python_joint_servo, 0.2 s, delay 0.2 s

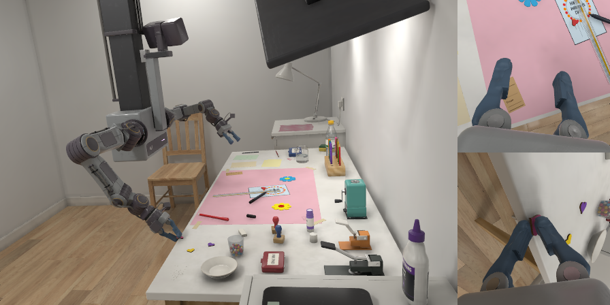R joints 47 104 66 122 -23 16 -13, 267 -420 11, 72 0 -70, 70 0 72, 4. L joints 145 94 45 132 56 7 103, 383 298 195, 64 -30 -71, -42 -91 0, 50. Torso joints 423. Base. Camera 711 -1605 612, -18 95 -24, 98 16 -9
right.servo_j([0.818, 1.808, 1.148, 2.135, -0.408, 0.285, -0.226])
right.gripper.move(0.004)
left.servo_j([2.536, 1.640, 0.784, 2.297, 0.982, 0.116, 1.793])
left.gripper.move(0.050)
torso.move(0.423)
base.move(0.000, 0.000, 0.000)

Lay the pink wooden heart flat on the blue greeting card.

right.servo_j([0.851, 1.915, 1.261, 2.240, -0.243, 0.305, -0.188])
right.gripper.move(0.000)
left.servo_j([2.536, 1.637, 0.784, 2.296, 0.980, 0.116, 1.795])
